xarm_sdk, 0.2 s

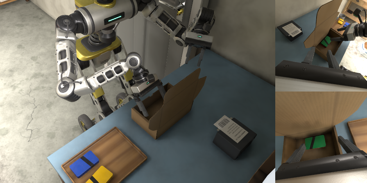R 543 -109 111, 64 6 -77, 10 -100 0, 110. L 523 111 217, 40 -65 -65, -85 -53 0, 40. Base. Camera 979 -585 889, -51 44 -74, 63 77 2
right.set_servo_cartesian([542.6, -109.0, 111.0, -179.9, -39.9, 5.5])
right.set_gripper_position(847)
left.set_servo_cartesian([522.9, 110.7, 217.1, 179.9, -49.8, -58.1])
left.set_gripper_position(309)
base.move(0.0, 0.0, 0.0)

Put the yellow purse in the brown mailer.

right.set_servo_cartesian([549.0, -160.5, 111.0, -179.9, -39.9, 7.5])
left.set_servo_cartesian([522.8, 110.1, 217.4, 179.9, -49.7, -58.0])
base.move(-0.2, 0.0, 0.0)
